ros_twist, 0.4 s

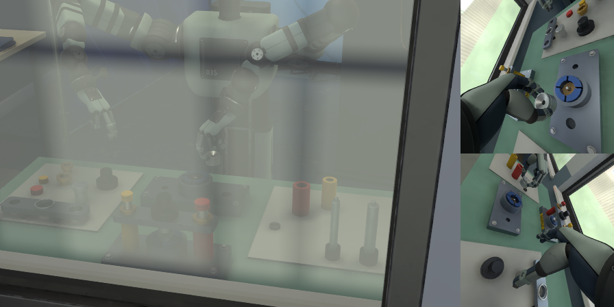R 449 -253 173, 0 0 -100, 59 80 0, 81, tips 13 -11 103, 20 89 104, 5 90 105, -8 34 55. L 461 47 143, -1 0 -100, -76 65 1, 30, tips 13 -16 104, 20 -58 105, 5 -59 105, -9 -36 47. Base. Camera 1944 450 844, -88 -21 -42, -23 97 -1

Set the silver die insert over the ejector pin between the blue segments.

right_twist: {linear: {x: 0.000, y: -0.002, z: -0.001}, angular: {x: 0.00, y: 0.00, z: 0.00}}
right_gripper: {position: 0.081}
right_thumb: {thumb_x: 0.000, thumb_y: 0.000, thumb_z: 0.000}
right_index: {index_x: 0.000, index_y: 0.000, index_z: 0.000}
right_middle: {middle_x: 0.000, middle_y: 0.000, middle_z: 0.000}
right_ring: {ring_x: 0.000, ring_y: 0.000, ring_z: 0.000}
left_twist: {linear: {x: -0.022, y: -0.110, z: -0.065}, angular: {x: 0.00, y: 0.00, z: 0.01}}
left_gripper: {position: 0.015}
left_thumb: {thumb_x: 0.000, thumb_y: 0.000, thumb_z: 0.000}
left_index: {index_x: 0.000, index_y: 0.000, index_z: 0.000}
left_middle: {middle_x: 0.000, middle_y: 0.000, middle_z: 0.000}
left_ring: {ring_x: 0.000, ring_y: 0.000, ring_z: 0.000}
cmd_vel: {linear: {x: 0.000, y: 0.000}, angular: {z: 0.000}}
